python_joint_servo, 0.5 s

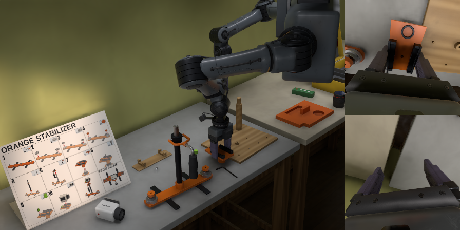R joints 70 60 -90 112 -78 -15 140, 395 -309 104, 0 0 -100, 0 100 0, 94. L joints 87 27 -127 120 -57 -20 -35, 311 140 49, 0 0 -100, -54 -84 0, 62. Torso joints 518. Base. Camera -32 1708 1049, 29 -84 -46, -95 -30 -6
right.servo_j([1.228, 1.054, -1.570, 1.959, -1.355, -0.268, 2.447])
right.gripper.move(0.094)
left.servo_j([1.527, 0.472, -2.217, 2.092, -0.993, -0.348, -0.615])
left.gripper.move(0.062)
torso.move(0.518)
base.move(0.000, 0.000, 0.000)

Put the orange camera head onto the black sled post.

right.servo_j([1.232, 1.056, -1.568, 1.964, -1.360, -0.265, 2.451])
left.servo_j([1.768, 0.638, -2.103, 2.300, -1.153, -0.152, -0.307])
left.gripper.move(0.052)
torso.move(0.516)
